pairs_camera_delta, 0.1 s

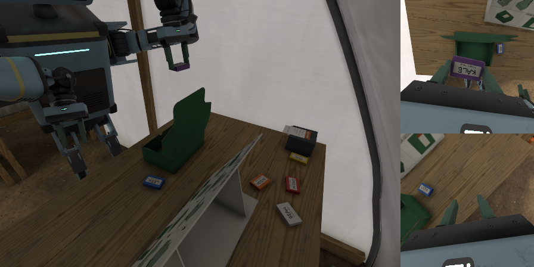R -419 27 611, 22 98 3, -91 21 -35, 45. L -78 -259 685, 15 89 44, -64 42 -64, 69. Base. Camera 544, 1 -83 -56

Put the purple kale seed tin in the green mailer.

R: position x=+0 y=+0 z=+0 | L: position x=-7 y=+38 z=+11 rotation rx=+0.0 ry=-1.2 rz=-0.8 grip=-10 | base forward=+0 left=+0 turn_left=+0.0
